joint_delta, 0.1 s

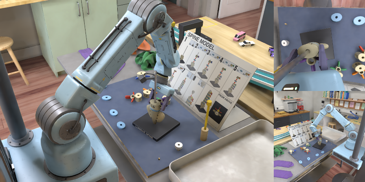R joints -9 50 15 101 -30 73 -7, 462 146 138, -50 -14 -86, -27 96 0, 61. Torso joints 573. Base. Camera -49 -666 871, 39 72 -58, 87 -49 -2

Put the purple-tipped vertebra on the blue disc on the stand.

R500500500500500500500500 B500500500
